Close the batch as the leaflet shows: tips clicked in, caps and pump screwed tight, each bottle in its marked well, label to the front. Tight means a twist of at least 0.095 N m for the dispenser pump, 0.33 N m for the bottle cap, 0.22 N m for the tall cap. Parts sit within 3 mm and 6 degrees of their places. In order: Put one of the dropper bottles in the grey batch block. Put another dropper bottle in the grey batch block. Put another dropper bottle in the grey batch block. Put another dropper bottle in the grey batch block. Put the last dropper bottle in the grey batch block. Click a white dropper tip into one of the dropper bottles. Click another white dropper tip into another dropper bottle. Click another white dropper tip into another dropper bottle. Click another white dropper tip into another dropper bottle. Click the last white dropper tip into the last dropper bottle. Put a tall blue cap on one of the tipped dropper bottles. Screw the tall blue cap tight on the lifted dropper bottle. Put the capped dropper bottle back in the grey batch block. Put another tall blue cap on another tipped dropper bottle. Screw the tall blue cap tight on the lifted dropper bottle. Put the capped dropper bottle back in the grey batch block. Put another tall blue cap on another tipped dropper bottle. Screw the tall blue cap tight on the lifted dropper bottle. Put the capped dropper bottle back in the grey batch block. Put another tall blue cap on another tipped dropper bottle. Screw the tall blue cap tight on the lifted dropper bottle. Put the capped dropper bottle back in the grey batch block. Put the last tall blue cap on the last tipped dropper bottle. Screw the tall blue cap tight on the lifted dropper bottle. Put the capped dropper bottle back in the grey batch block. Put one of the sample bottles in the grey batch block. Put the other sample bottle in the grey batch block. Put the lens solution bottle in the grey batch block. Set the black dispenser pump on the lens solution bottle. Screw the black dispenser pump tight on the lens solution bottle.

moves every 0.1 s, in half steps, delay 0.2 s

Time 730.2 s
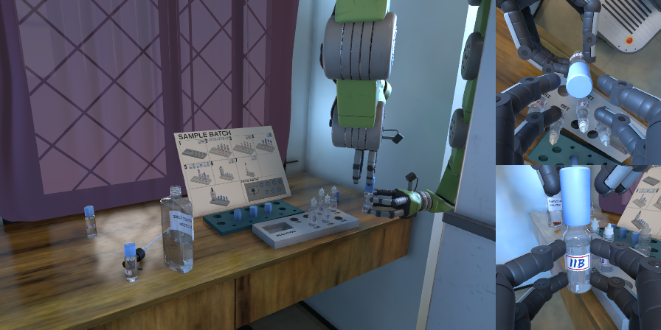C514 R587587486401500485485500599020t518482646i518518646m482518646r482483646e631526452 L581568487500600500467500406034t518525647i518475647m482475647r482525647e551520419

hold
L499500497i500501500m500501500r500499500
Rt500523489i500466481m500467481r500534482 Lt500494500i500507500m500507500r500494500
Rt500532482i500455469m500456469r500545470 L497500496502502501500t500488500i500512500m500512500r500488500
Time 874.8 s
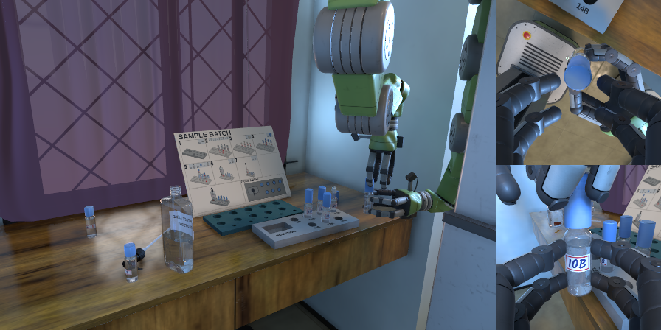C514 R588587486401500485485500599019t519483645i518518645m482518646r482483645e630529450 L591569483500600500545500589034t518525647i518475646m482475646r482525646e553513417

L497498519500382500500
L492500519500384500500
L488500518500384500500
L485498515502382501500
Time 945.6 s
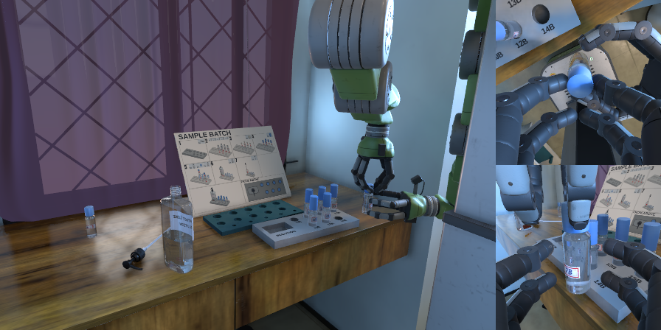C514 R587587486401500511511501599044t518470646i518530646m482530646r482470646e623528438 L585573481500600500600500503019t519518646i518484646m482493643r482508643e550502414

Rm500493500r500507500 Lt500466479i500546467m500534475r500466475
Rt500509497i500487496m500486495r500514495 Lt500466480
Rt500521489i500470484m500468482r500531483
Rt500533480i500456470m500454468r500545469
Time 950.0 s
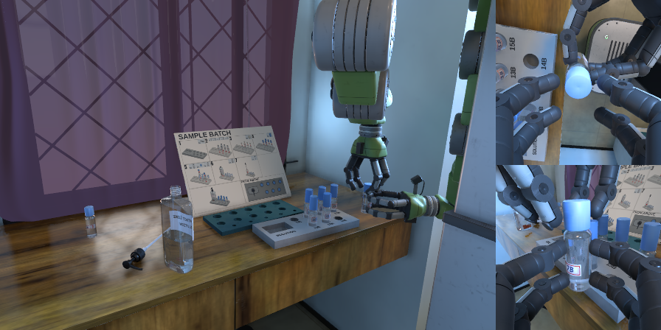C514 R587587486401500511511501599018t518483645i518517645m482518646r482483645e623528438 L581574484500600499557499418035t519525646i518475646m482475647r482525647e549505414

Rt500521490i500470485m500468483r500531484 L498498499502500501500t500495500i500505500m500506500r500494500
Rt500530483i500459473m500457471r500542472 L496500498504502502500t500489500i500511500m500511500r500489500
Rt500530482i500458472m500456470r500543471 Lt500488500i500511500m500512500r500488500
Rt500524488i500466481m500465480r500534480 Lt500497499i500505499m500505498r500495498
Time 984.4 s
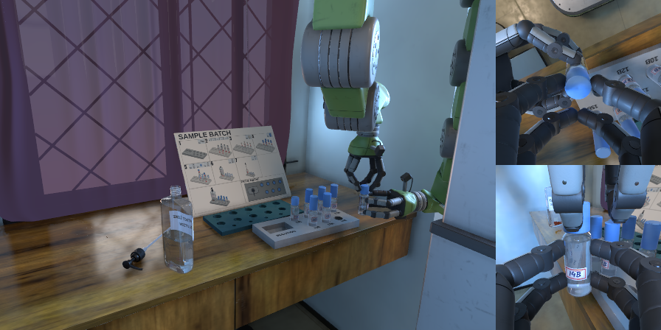C514 R584588486401500484484500599019t518483645i518517645m482517645r482483645e623531447 L581574489500600500400500490021t518518647i518481647m482493644r482507644e547511420

Lt500507500i500493500m500486502r500514502
Lt500504500i500493499m500486502r500514502
Li500497500m500489502r500511502
R499498497 Lm500494501r500506501
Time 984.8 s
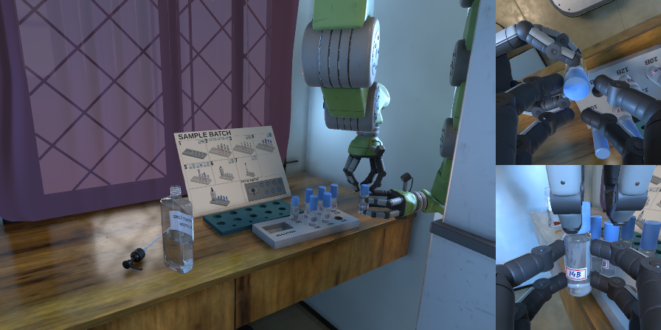C514 R584588486401500485485500599019t518483645i518517645m482517645r482483645e624531447 L581574489500600500400500490030t518523647i518477647m482486645r482513645e547511420

Li500501500
Lr500502500
Li500501500m500499500
L499498497500494500500
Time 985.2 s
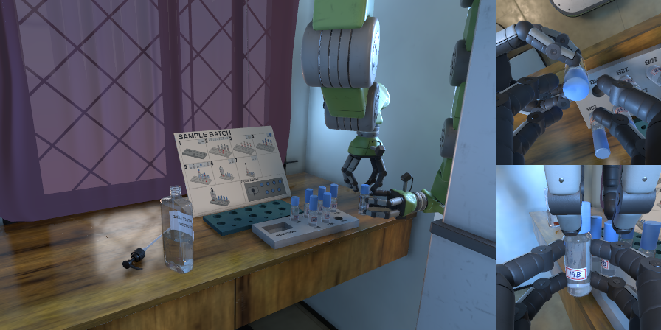C514 R584588486401500485485500599019t518483645i518517645m482517645r482483645e624531447 L581574489500600500400500490035t518525647i518474647m482476647r482524646e547511420

L496498495500468500500
L492500493500438500500
L490500490500422500500
L491498491500426500500
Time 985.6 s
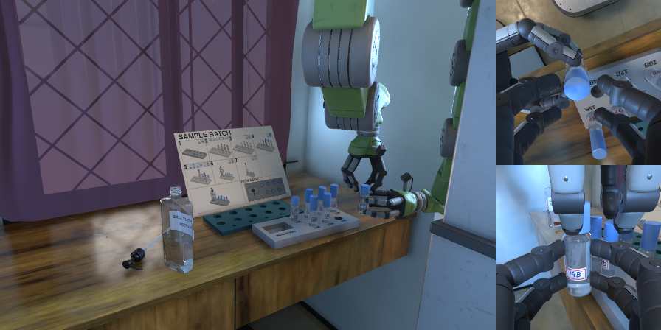C514 R584588486401500484484500599019t518483645i518517645m482517645r482483645e624531447 L581574489500600500402499481034t518525647i518475647m482475647r482525646e547511420

L494498494500452500500
hold
L499498497
hold
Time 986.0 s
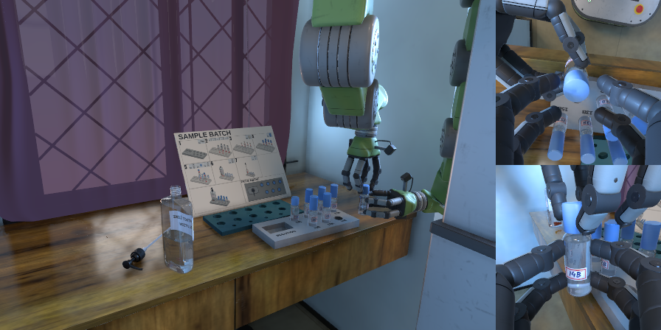C514 R584588486401500484484500599019t518483645i518517645m482517645r482483645e624531447 L579574488500600499422499438034t518525647i518475647m482475647r482525646e546510419

hold
hold
hold
R497498496
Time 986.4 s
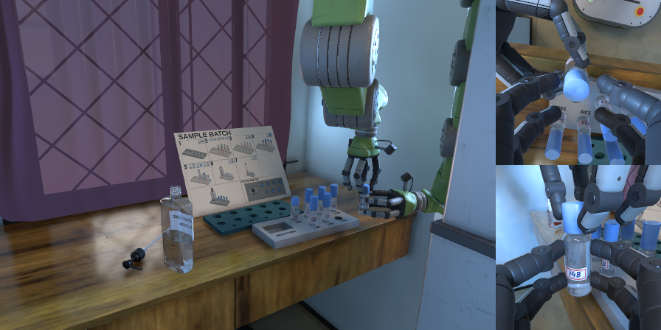C514 R584588486401500484484500599019t518483645i518517645m482517645r482483645e624531447 L580574488500600499422499437034t518525647i518475647m482475647r482525646e546510419

hold
hold
hold
L497500501503500499500t500494500i500506500m500506500r500495500
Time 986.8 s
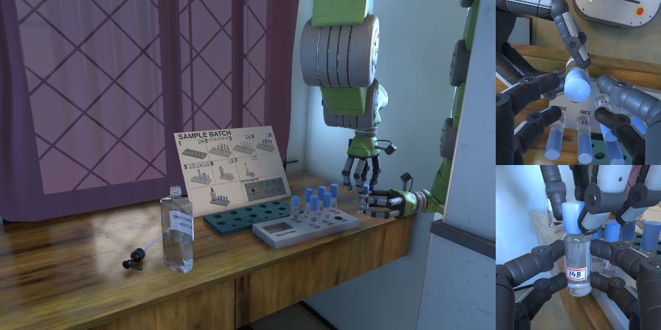C514 R584588486401500484484500599019t518483645i518517645m482517645r482483645e623532447 L579574488500600499422499437034t518525647i518475647m482475647r482525646e546510419

L495500504t500489500i500512500m500511500r500490500
Lt500488500i500512500m500512500r500489500
L499498502500504500500t500496499i500507498m500507498r500494499
Rt500533481i500458474m500457473r500544469 L504498502500528500500t500482491i500527486m500525487r500476488
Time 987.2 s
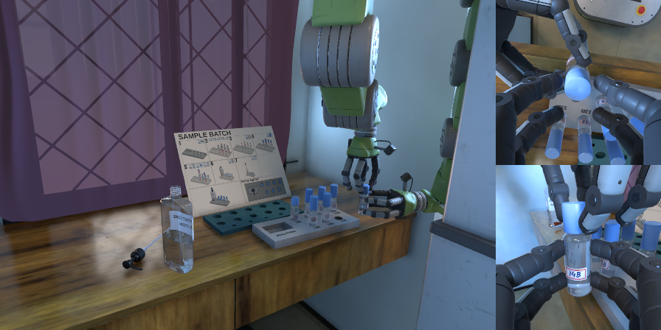C514 R584588486401500484484500599019t518483645i518517645m482517645r482483645e623532447 L579575489500600500422500437024t518519647i518479647m482479647r482521646e546510419

L508500502500556500500t500468480i500545468m500540471r500460472
L510500503501570498500t500462473i500551459m500542464r500457464
L511498501501568498500m500536470r500463470
L505498498500544500500t499461474i500552459m500537470r500462470
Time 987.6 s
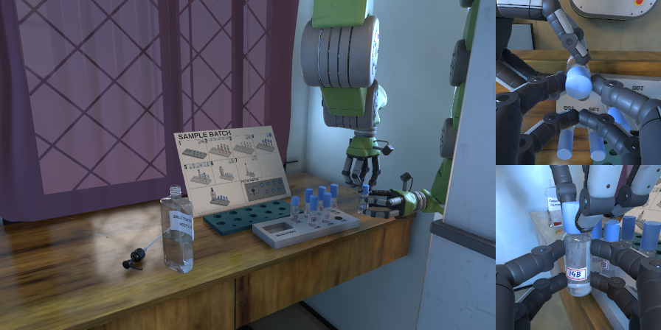C514 R584587486401500485485500599019t518483645i518517645m482517645r482483645e623532447 L580575489500600500411500454017t519516646i518483646m482496641r482506641e547510420

L502496496500518500500
hold
hold
L505498498500534500500
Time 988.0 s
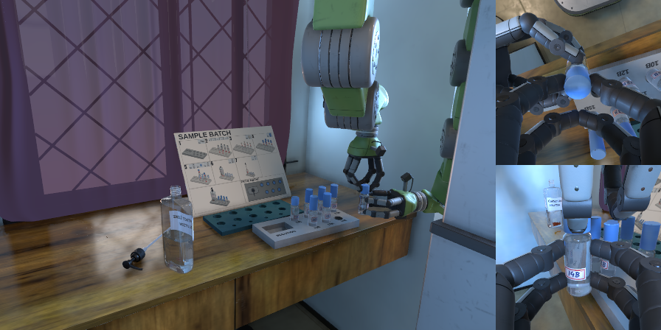C514 R584587486401500485485500599018t518482645i518517645m482517644r482483646e623532447 L581575490500600500401500484016t520515645i518483646m482496640r482505641e547511420

L510498499500562500500
L508498498500552500500
Rt500534479i500460477m500459476r500546467
hold
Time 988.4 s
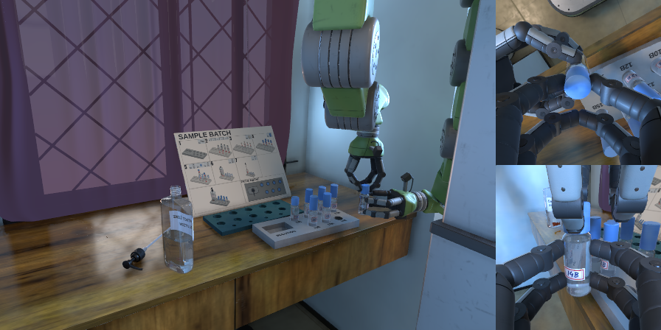C514 R584587486401500486486500599018t518482646i518516644m482516644r482482646e623532447 L582575490501600500400501504016t520515645i518483646m482496641r482505641e548511421

Ri500462479m500461478r500547466
hold
Li501552458m500537469r500462469
L500498496500508500500i501552458
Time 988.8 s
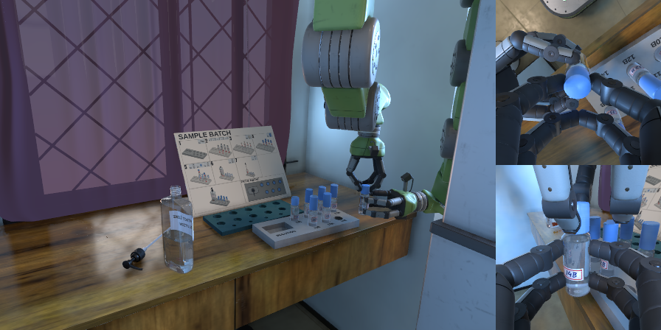C514 R584587486401500486486500599018t518481646i518516643m482516643r482481646e623532446 L583575490501600500401501513016t520515645i518483646m482496641r482505641e548511421

L502498496500518500500i501552458
L502498496500522500500i502552458
Li502552458
Lt497462475i502552458
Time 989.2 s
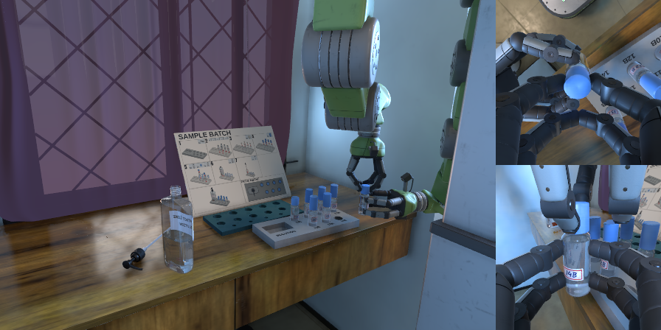C514 R584587486401500486486500599018t518481646i518516643m482516643r482482646e623532446 L583575490501600500401501517016t520515645i518483646m482496640r482505641e548511421

Li502552458
Rt500535478i500462480r500547465 Li502552458
Li502552458
Li502552458
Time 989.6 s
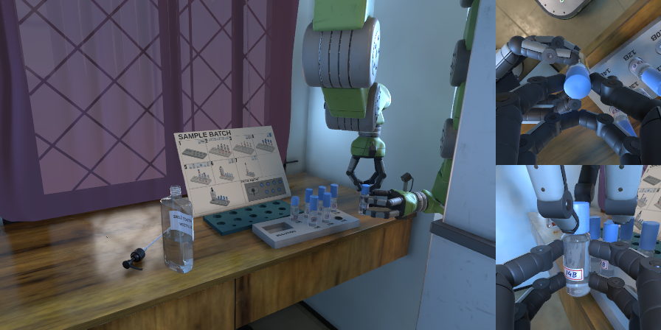C514 R584587486401500486486500599018t518481646i518516643m482516643r482481646e623532446 L583575490501600500402501521016t520515645i518483646m482496640r482505641e548511421

L499496497i503553458
Ri500460478 L499496497i503552458
Li503552458
Li503552458
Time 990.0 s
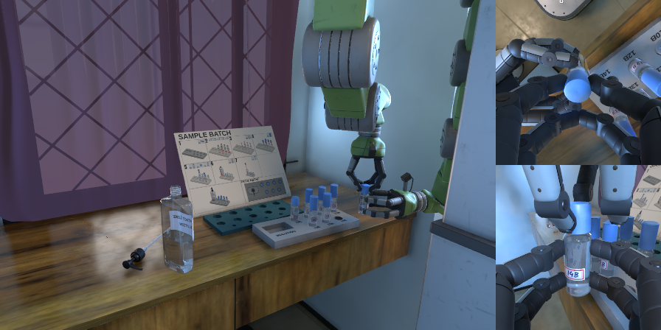C514 R584587486401500486486500599018t519482645i518517644m482516644r482482646e623532447 L583575490501600500402501522015t519515645i518483646m482496640r482505641e548511421

Li503552458
L498496499500498500500t499464477i503550462m500535472r500464472
L496496498500480500500t499469483i504545471m500529480r500470480
L494496499500464500500t499474487i504539478m500523486r500476486
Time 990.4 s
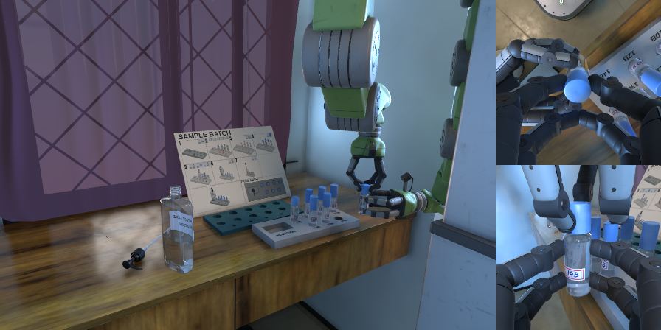C514 R584587486401500486486501599018t519482645i518517644m482516644r482482646e623532447 L583575489501600500402501522015t519515645i518483646m482496640r482505641e548512420

L496496500500472500500t499477489i504535481m500520489r500480489
Ri500458475m500458475 Lt499479491i504532484m500517491r500482491
Lt499480491i505530485m500515492r500484492
Rt500531480i500456473m500456473r500544467 Lt499481492i505528487m500514493r500485493
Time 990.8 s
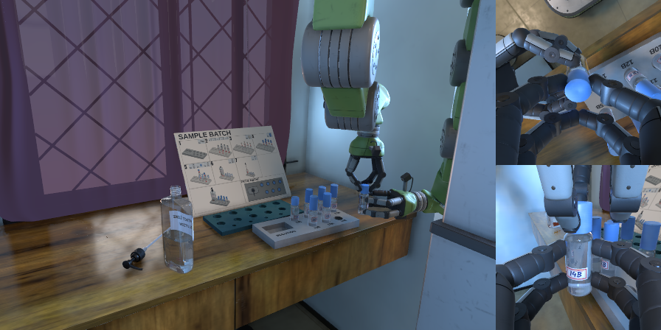C514 R584587486401500485485500599019t519484644i518519646m482518645r482484645e623532447 L582575490501600500400501504016t519515646i518483646m482496641r482506642e547511420

Rt500529482i500459477m500460477r500542470 Lt499487495i503519492m500508496r500491496
Rt500525486i500466483m500466483r500537477 L499498497t500496499i501507498m500503499r500497499
Rt500522489i500470487m500470487r500533481 Lt500501500i500499500m500500499r500500499
Rt500520491i500473489m500473489r500530483 Li500499500m500499500r500501500
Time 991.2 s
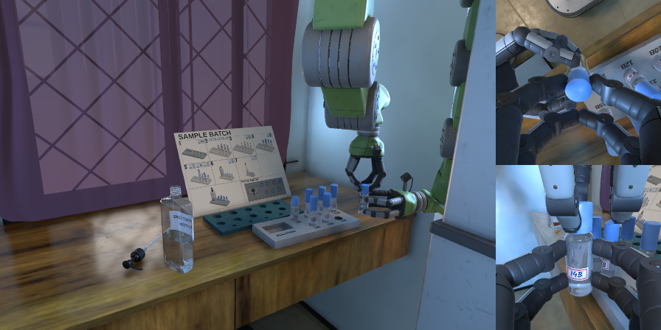C514 R584587486401500485485500599019t519484644i518519646m482518645r482484645e623532447 L582575490501600500400501503017t519516646i518483646m482495642r482506643e547511420

Rt500518492i500475490m500475490r500527485 Lt500501500i500498500m500499500r500501500
Rt500516493i500476490m500476490r500525487 Lt500502500i500498500m500498500r500502500
Rt500515493i500477490m500477490r500523488 Lt500505499i500495500m500492501r500508501
Rt500514494i500478491m500477491r500522489 Lt499508499i500494500m500486503r500512502
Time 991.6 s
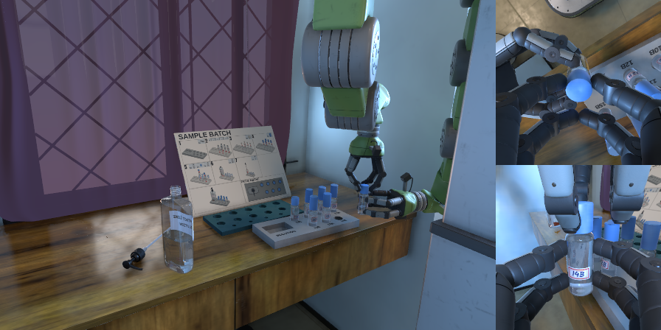C514 R584588486401500485485500599019t519485644i518520647m482520647r482484644e623532447 L582575490501600500400501504021t519518647i518481647m482494642r482508643e547511420

Rm500478491 Lt499506500m500486504r500513503
Rt500513494r500521490 Lt499502501m500489503r500510503
Li500499500
Rt500513495r500520491 Lt500499500m500496501r500503501
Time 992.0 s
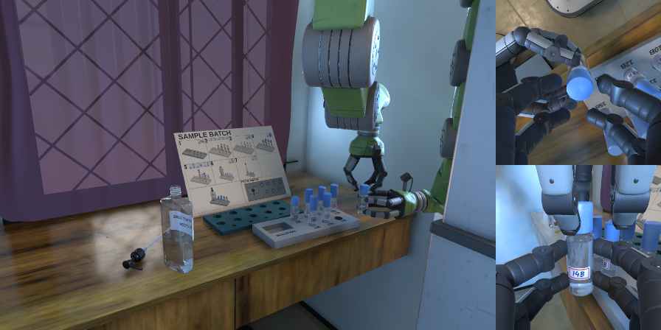C514 R584588486401500484484500599020t519484644i518520647m482520647r482484644e623532447 L582575490501600500400501504034t519526646i518476647m482482645r482518645e548511420

L501498498502506501500r500502500
L506498497502542501500e504510502
L512498495500584500500m500499500
L513500493500604500500
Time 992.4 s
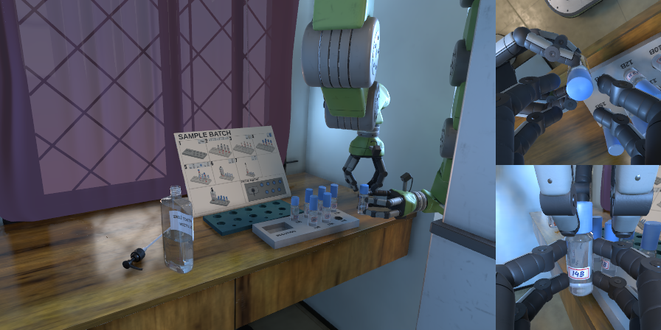C514 R584588486401500484484500599020t519484645i518520647m482520647r482484645e623532447 L582575490501600500400500505034t518525647i518475647m482476647r482524647e548511420

L512498491500608500500
L509500487500608500500
L508498489500600500500
L503500490500564500500
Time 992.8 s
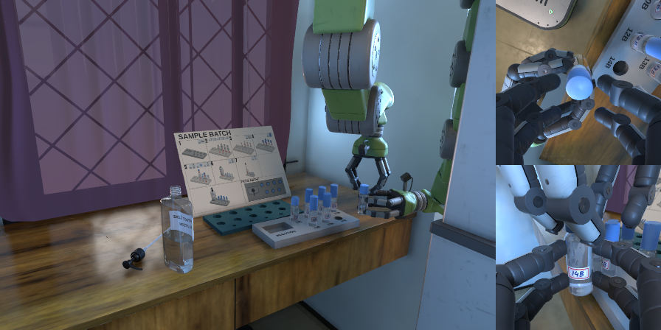C514 R584588486401500484484500599020t519484645i518520647m482520647r482484645e623532447 L585575489500600500425500566034t518525647i518475647m482475647r482525646e549513421

L503498495500526500500
Rt500513495r500519492 L500500496500504500500
hold
Rt500516492i500474488m500473487r500524488 Lt500497500i500503500m500503500r500498500
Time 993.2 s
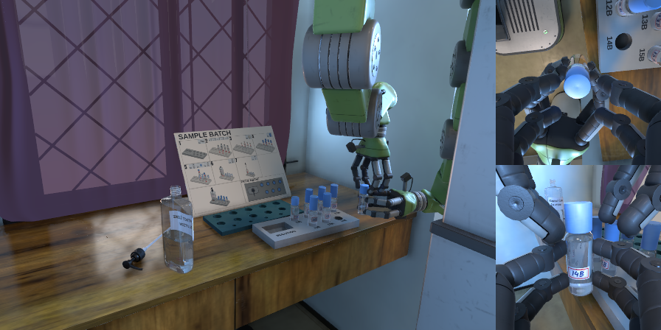C514 R584588486401500484484500599020t519484645i518520647m482520647r482484645e623532447 L586575487500600499465501594034t518525647i518475647m482475647r482525646e549514420

Rt500527485i500460476m500459476r500538476 Lt500491500i500509500m500509500r500492500
Rt500531481i500455470m500454470r500543470 Lt500488500i500512500m500512500r500488500
Ri500455470 L499498497502498501500t500492500i500508500m500508500r500492500
Rt500524487i500463480m500463480r500534480 Lt500491496i500515494m500514494r500486495
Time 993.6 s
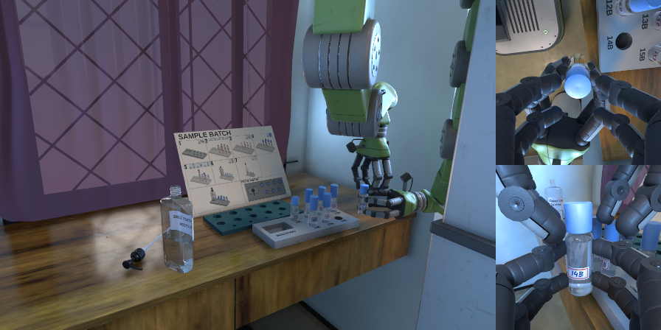C514 R584588486401500484484500599019t519484645i518519646m482519646r482484645e623532447 L586575487500600499465501594028t518522647i518478647m482478647r482523646e549514420

Rt500508497i500486495m500486495r500513495 Lt500478488i500533481m500529483r500472484
Rt500499500i500500501m500500501r500500501 Lt500469480i500544469m500538472r500462473
Rt500498500i500501500m500501500r500499500 L499498497t500468480i500544469m500531477r500469477
Rt500498500i500502500m500501500r500499500 Lt500467479i500545468m500531477r500469477
